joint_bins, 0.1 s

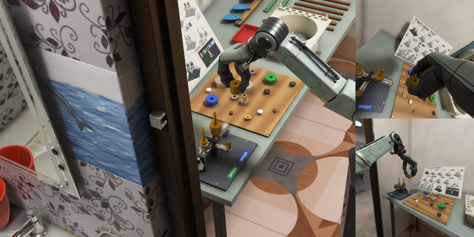R joints -69 2 126 -11 -92 14, 265 430 191, 1 0 -100, 63 78 0, 28, tips 19 32 148, 31 78 150, 8 79 150, -13 52 68. Torso joints 789. Camera -1084 283 1347, 71 18 -68, 15 -98 -10

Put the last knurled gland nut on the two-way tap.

118 131 127 127 126 129 29 128 128 128 128 128 128 128 128 128 128 128 128 128
